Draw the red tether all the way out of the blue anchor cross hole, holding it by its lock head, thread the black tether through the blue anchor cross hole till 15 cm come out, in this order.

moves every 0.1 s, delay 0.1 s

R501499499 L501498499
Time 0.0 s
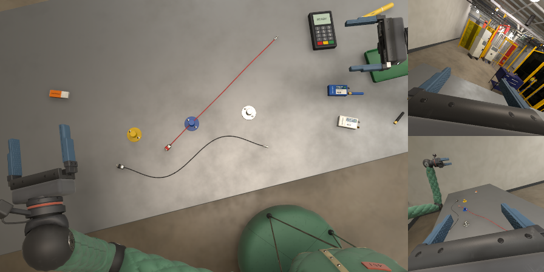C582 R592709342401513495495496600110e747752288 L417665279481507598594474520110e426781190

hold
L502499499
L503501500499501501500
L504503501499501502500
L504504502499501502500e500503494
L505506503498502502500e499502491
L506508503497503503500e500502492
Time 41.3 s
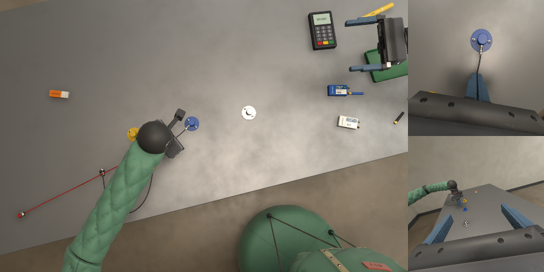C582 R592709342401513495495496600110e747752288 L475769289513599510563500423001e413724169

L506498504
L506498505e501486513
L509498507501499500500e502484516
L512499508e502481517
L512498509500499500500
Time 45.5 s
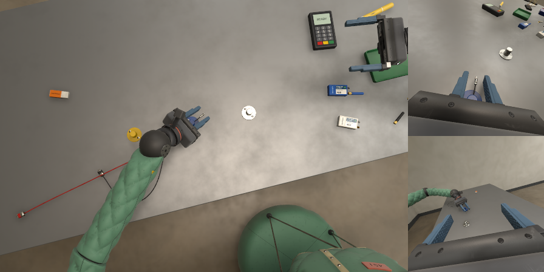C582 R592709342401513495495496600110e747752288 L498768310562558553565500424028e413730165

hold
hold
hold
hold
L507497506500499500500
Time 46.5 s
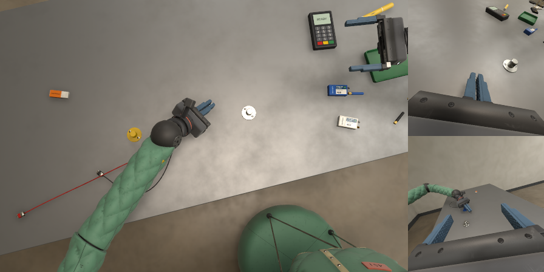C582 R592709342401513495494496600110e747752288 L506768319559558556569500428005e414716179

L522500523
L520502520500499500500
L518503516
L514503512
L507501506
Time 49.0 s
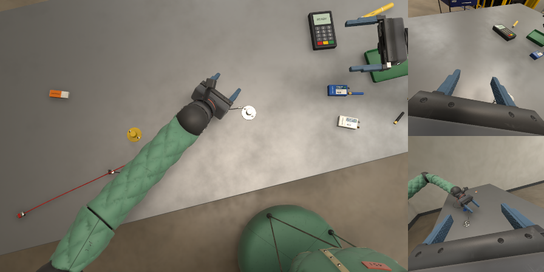C582 R592709342401513495495496600110e747752288 L518754330549557566580500440078e421688194

L508464468500490500500e495506479
L508468469500491500500
L508471473500492500500
L507478479500494500500
L505485486500496501500
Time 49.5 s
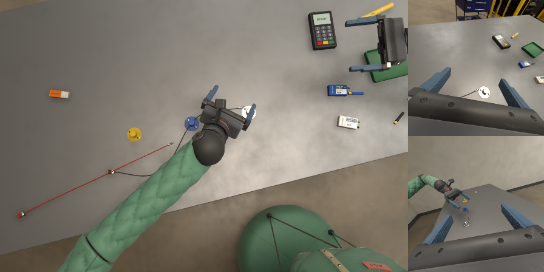C582 R592709342401513495495496600110e747752288 L522736314536557574590500456110e418693180

L503492493
hold
hold
hold
hold
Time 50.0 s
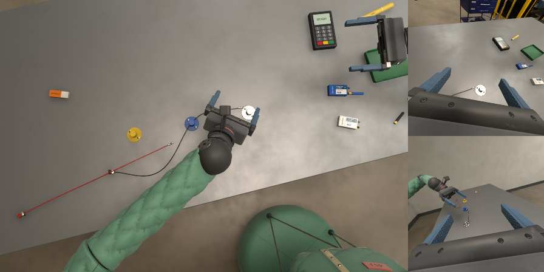C582 R592709342401513495494496600110e747752288 L523733311533558575591501459110e418693179

L501498498
hold
hold
hold
hold
hold
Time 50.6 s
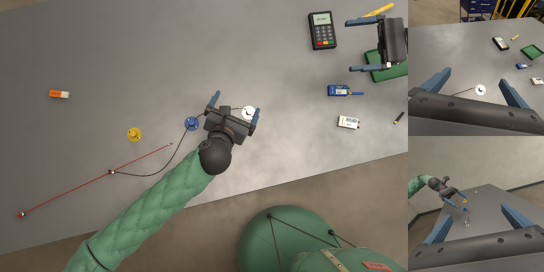C582 R592709342401513495495496600110e747752288 L523733311533558575591501459110e417693178

hold
hold
hold
hold
hold
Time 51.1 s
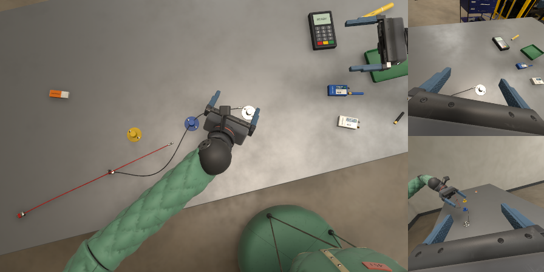C582 R592709342401513495495496600110e747752288 L523733311533558575591501459110e417693179

done
